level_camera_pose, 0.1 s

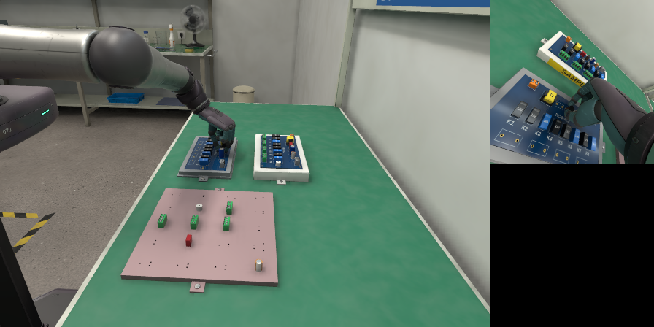R -62 397 899, 1 100 -1, 100 -1 -8, 2, tips 16 34 124, 16 58 125, 7 44 67, -10 42 59, -21 40 54. Base. Camera 422, 1 45 89, 100 -2 0
R485599475501600499600499492002t500500500i500500500m500500500r500500500l500500500 B500500500

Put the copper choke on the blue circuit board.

R485599475501600499600499492000t500506499i501495499r501500500l501500500
